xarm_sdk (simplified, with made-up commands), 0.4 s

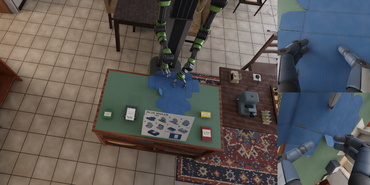R 494 -111 127, 50 21 -84, 67 52 53, 44, tips 0 -31 130, 12 30 131, -12 30 131. L 542 55 22, 58 7 -81, 2 -100 -7, 76, tips 0 47 145, 12 -46 147, -12 -47 146. Base. Camera 1498 -375 1797, -43 1 -90, -9 99 5
right.set_servo_cartesian([494.4, -111.1, 126.8, 147.9, 6.9, 123.6])
right.set_gripper_position(299)
right.move_thumb(0.0, -31.2, 130.0)
right.move_index(11.5, 30.3, 130.9)
right.move_middle(-11.5, 30.2, 131.0)
left.set_servo_cartesian([542.3, 54.6, 22.1, -175.3, -35.6, -1.4])
left.set_gripper_position(515)
left.move_thumb(0.0, 47.2, 145.2)
left.move_index(11.5, -45.9, 146.7)
left.move_middle(-11.5, -46.5, 146.1)
base.move(0.0, 0.0, 0.0)

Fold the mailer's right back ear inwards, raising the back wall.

right.set_servo_cartesian([540.3, -122.9, 113.8, 155.7, 14.4, 142.2])
right.set_gripper_position(300)
right.move_thumb(0.0, -31.7, 130.3)
right.move_index(11.5, 30.4, 130.8)
right.move_middle(-11.5, 30.3, 130.9)
left.set_servo_cartesian([539.2, 56.1, 5.5, -175.5, -34.6, -2.0])
left.set_gripper_position(502)
left.move_thumb(0.0, 48.5, 146.0)
left.move_index(11.5, -45.9, 147.0)
left.move_middle(-11.5, -40.8, 148.1)
base.move(0.1, 0.0, 0.0)
